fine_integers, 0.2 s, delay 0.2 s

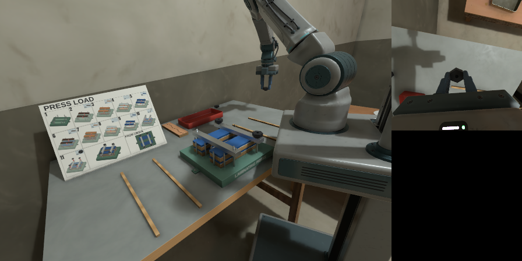R 289 -454 154, 0 0 -100, -98 19 0, 30. Base. Camera 139 666 404, 46 -78 -42, -88 -46 -10
28873,-45437,15389,-19960,24234,21,3034,0,0,0

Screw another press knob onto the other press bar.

30806,-37836,17303,-26621,16643,14,1579,21,0,-3
